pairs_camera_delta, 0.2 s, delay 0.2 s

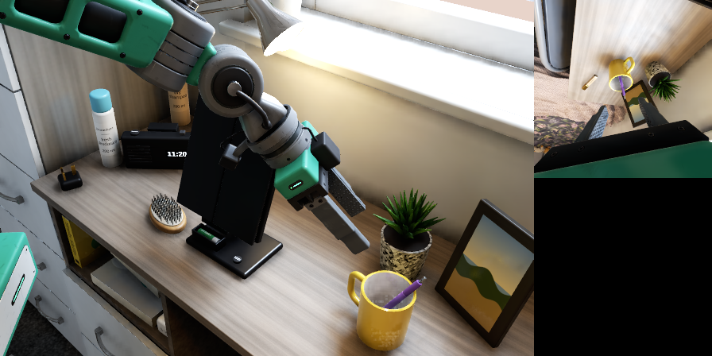R 118 61 726, 62 66 42, 8 -58 81, 65. Camera 693, 0 -81 -59

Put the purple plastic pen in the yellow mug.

done
